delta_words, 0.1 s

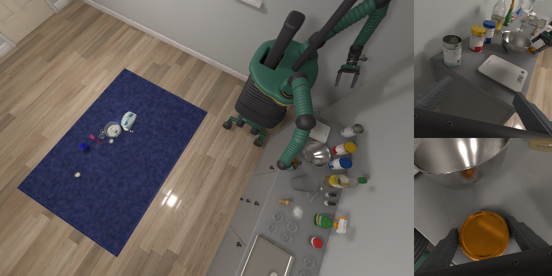R 715 1194 187, 69 70 18, 25 1 -97, 84. L 1093 992 737, -9 53 -84, -99 1 11, 110. Base. Camera 2012, 4 95 29, 100 -4 0

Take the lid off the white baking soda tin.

R down 4 away 1 tipaway 0 close 9 L right 0 B500500500
